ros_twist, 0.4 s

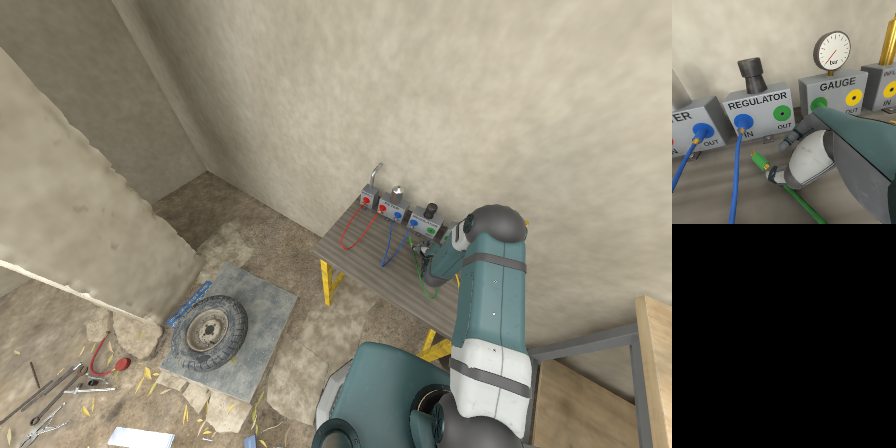R 637 126 31, 46 61 -64, 80 -60 0, 18, tips 15 24 125, 15 70 126, 6 44 74. Base. Camera 7 206 856, 55 28 -79, 45 -89 0

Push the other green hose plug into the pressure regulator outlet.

twist: {linear: {x: 0.038, y: 0.053, z: -0.046}, angular: {x: 0.01, y: 0.00, z: 0.08}}
gripper: {position: 0.018}
thumb: {thumb_x: 0.000, thumb_y: 0.000, thumb_z: 0.000}
index: {index_x: 0.000, index_y: 0.000, index_z: 0.000}
middle: {middle_x: 0.000, middle_y: 0.000, middle_z: 0.000}
cmd_vel: {linear: {x: 0.000, y: 0.000}, angular: {z: 0.000}}
